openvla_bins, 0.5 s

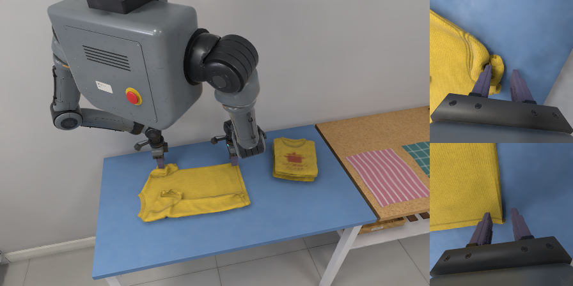R 89 82 1467, 4 73 68, -19 -66 72, 39. L -258 94 1471, 4 73 68, -11 -68 73, 39. Base. Camera 1895, -4 -73 -68

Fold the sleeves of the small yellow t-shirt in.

128 131 130 128 128 128 105 128 131 131 128 128 128 105 128 128 128
